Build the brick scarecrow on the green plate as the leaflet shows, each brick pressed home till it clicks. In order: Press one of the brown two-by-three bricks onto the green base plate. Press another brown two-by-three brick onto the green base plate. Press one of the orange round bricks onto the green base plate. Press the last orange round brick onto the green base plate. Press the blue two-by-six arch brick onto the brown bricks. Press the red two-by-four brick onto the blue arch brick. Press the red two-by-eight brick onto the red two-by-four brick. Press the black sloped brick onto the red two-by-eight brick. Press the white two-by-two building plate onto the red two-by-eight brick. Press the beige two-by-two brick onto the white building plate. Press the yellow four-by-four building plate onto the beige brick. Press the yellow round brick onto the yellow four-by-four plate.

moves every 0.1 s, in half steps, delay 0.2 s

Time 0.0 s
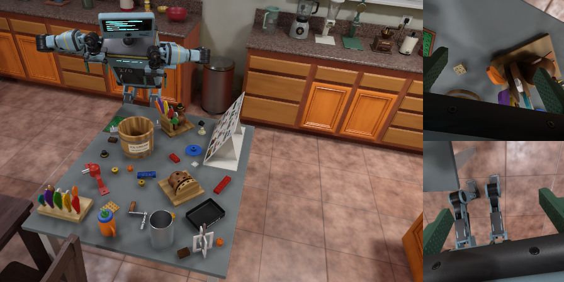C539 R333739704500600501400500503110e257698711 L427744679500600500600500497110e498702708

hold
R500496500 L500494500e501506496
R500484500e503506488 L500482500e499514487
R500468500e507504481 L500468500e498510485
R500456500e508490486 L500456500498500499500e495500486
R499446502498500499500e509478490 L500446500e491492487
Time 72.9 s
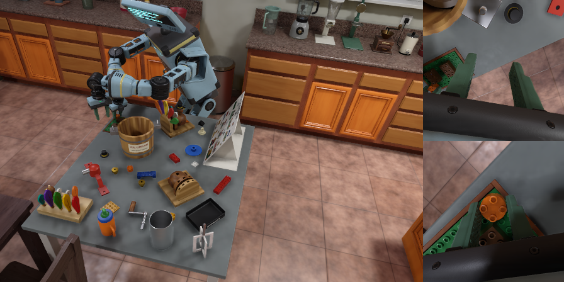C539 R366795666482597518569500572040e360720729 L369746592500600501419501441044e446696594

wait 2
R500480500 L496506479500496500504
R499458503 L496514457500492500500
R486438516498500496500 L498522431500484500500
R469426536495500496500e453454549 L504526412500478500500
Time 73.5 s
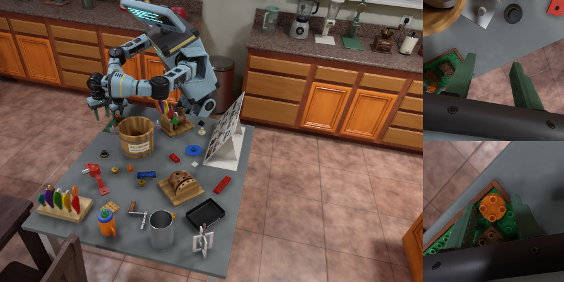C539 R366793666482597518569500572044e359719729 L369747590500600501420501440048e446697594

R454426551495500494500e447450566 L518528405500476500500
R450430560495502494500 L538526408498476501500
R447436566495502494500 L561528418498476501500e540506481
R445438567495500494500 L577532431500476500500
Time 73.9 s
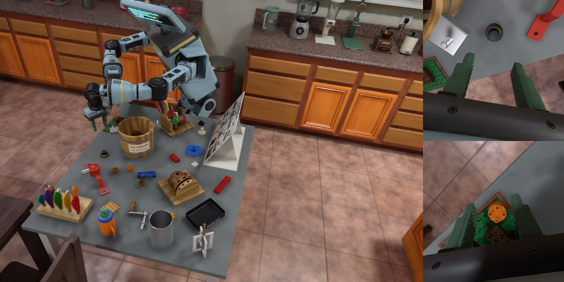C539 R360778673484598515569500572044e350710739 L370752573500600501429501429048e444699595

R443440568496500493500 L585540447500476500500
R442442566496500493500 L586550457500474500500
R442440566496500493500 L585556464500476500500
R443442568495500494500e486470582 L584560472500476500500
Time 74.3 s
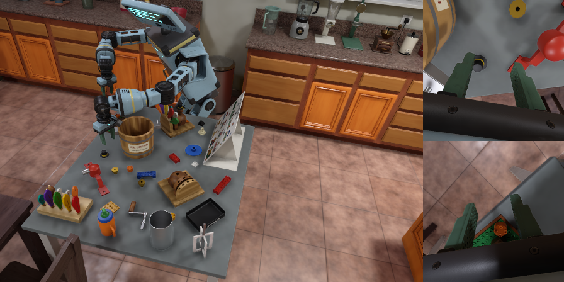C539 R348764688489599510569500572044e342703758 L386759557500600501444501417048e455702590

R441442569495500496500e492470579 L580564476500476500500
R441440569495500496500e497474576 L569566480500478500500
R443440568495500494500e501476572 L543560487500482500500
R443442568496500493500 L520548494500488500500
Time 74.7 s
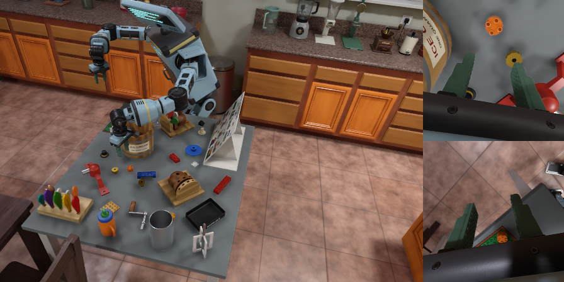C539 R335751702493600506569500572044e339697776 L404772551500600501460501408048e472707587

R444444565496500493500 L507528496
R447448564495502496500
R459456551496502497500
R471470535498500496500
